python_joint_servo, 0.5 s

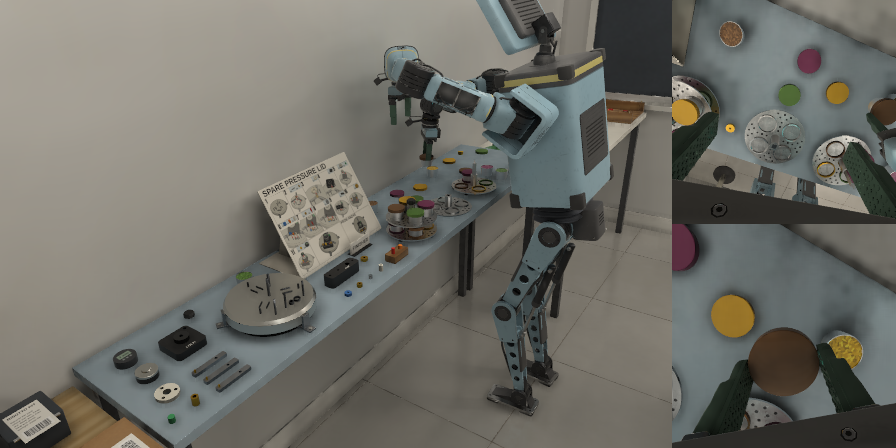R joints 98 14 -97 84 84 -78 29, 494 -18 121, 8 5 -100, 66 -75 1, 57. L joints 132 37 -108 94 -66 90 -119, 472 200 337, 0 0 -100, 14 -99 0, 110. Torso joints 503. Base. Camera -675 1911 895, 60 -68 -43, -77 -63 -7
right.servo_j([1.708, 0.247, -1.695, 1.464, 1.474, -1.355, 0.513])
right.gripper.move(0.057)
left.servo_j([2.307, 0.643, -1.890, 1.639, -1.146, 1.569, -2.070])
left.gripper.move(0.110)
torso.move(0.503)
base.move(0.000, 0.000, 0.000)

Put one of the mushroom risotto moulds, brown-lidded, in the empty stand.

right.servo_j([1.722, 0.326, -1.746, 1.914, 1.405, -1.356, 0.789])
right.gripper.move(0.047)
left.servo_j([2.309, 0.643, -1.890, 1.640, -1.146, 1.571, -2.070])
